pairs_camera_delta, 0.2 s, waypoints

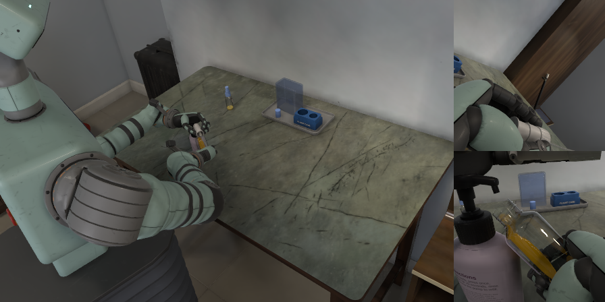R -76 9 1324, -18 5 98, 92 -36 18, 0, tips -6 14 97, 17 29 65, 5 24 60. L -84 -62 1212, 35 58 -74, -93 33 -19, 14, tips 13 -25 104, 18 -51 105, 4 -53 106. Base. Camera 887, -14 -76 -64

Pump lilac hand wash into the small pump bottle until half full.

R: position x=+1 y=+0 z=+1 rotation rx=-0.1 ry=+0.0 rz=+0.0 grip=+2 thumb thumb_x=+0 thumb_y=+0 thumb_z=+0 index index_x=-1 index_y=+1 index_z=-6 middle middle_x=+0 middle_y=+3 middle_z=-6 | L: position x=+1 y=+6 z=+5 rotation rx=-0.7 ry=+0.3 rz=+0.2 grip=-14 thumb thumb_x=+0 thumb_y=-13 thumb_z=-4 index index_x=-1 index_y=+5 index_z=-2 middle middle_x=+0 middle_y=+7 middle_z=-3 | base forward=+0 left=+1 turn_left=+0.0
